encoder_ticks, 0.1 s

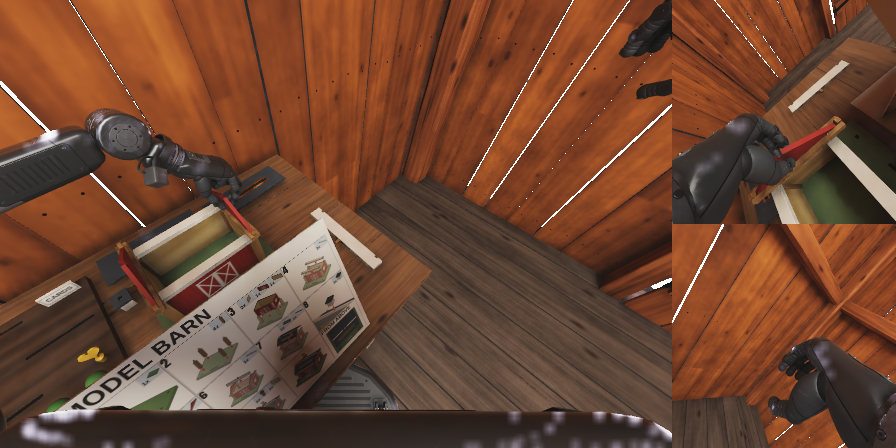R joints 79 93 -38 122 -94 61 -155, 409 -370 1291, 49 9 -86, 85 15 50, 40, tips 15 20 124, 21 74 125, 4 74 125, -12 75 122, -27 77 109. L joints 85 64 -88 103 99 -56 -19, 459 252 988, -7 4 -100, -59 80 7, 2, tips 17 -41 124, 22 -59 124, 3 -56 121, -10 -40 66, -22 -39 60. Torso joints 340. Base. Head 0 52. Camera 71 0 1423, 60 0 -80, 0 -100 0
2944,3103,1614,3431,984,2742,287,40,15,20,124,21,74,125,4,74,125,-12,75,122,-27,77,109,3016,2780,1042,3215,3171,1411,1837,2,17,-41,124,22,-59,124,3,-56,121,-10,-40,66,-22,-39,60,340,0,0,2048,2050,2642

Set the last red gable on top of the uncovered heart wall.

2944,3103,1614,3431,984,2742,287,40,15,20,124,21,73,125,4,75,125,-12,75,122,-27,77,109,3008,2779,1044,3209,3181,1415,1815,0,19,-57,118,21,-52,121,4,-50,119,-10,-40,65,-21,-39,59,340,0,0,2048,2050,2642
